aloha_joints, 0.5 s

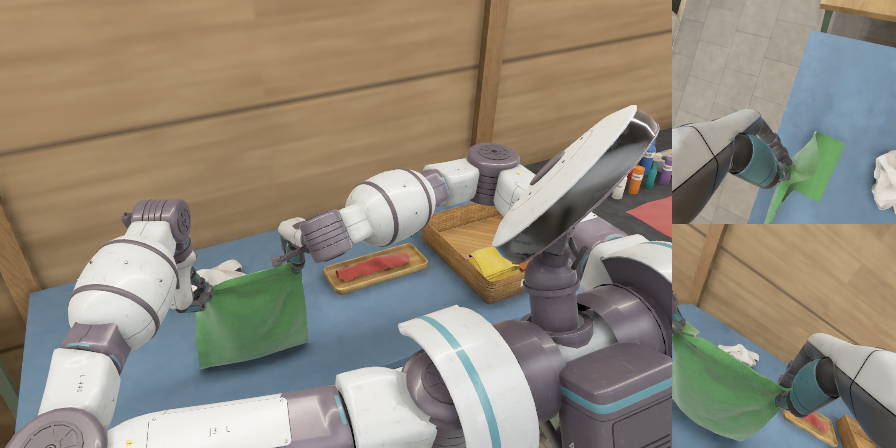R joints 115 4 -88 110 40 -104 98, 624 244 1148, 29 0 -96, 96 0 29, 0, tips 21 47 154, 30 63 155, 5 59 153. L joints 125 84 -91 112 99 -89 172, 621 462 1152, 58 -47 -67, 54 -40 75, 0, tips 19 -52 153, 29 -68 155, 5 -57 153. Torso joints 484. Base. Camera -343 499 1898, 78 -29 -55, -38 -93 -4
[2.185, 1.461, -1.594, 1.960, 1.721, -1.553, 2.994, 0.00, 0.019, -0.052, 0.153, 0.029, -0.068, 0.155, 0.005, -0.057, 0.153, 2.012, 0.072, -1.530, 1.923, 0.706, -1.815, 1.715, 0.00, 0.021, 0.047, 0.154, 0.030, 0.063, 0.155, 0.005, 0.059, 0.153, 0.484, 0.000, 0.000, 0.000]

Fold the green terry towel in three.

[2.171, 1.502, -1.605, 2.012, 1.703, -1.531, 2.988, 0.00, 0.025, -0.086, 0.138, 0.029, -0.043, 0.144, 0.007, -0.049, 0.148, 2.034, 0.069, -1.564, 1.945, 0.763, -1.800, 1.773, 0.00, 0.026, 0.083, 0.138, 0.028, 0.038, 0.143, 0.007, 0.051, 0.148, 0.484, 0.000, 0.000, 0.000]
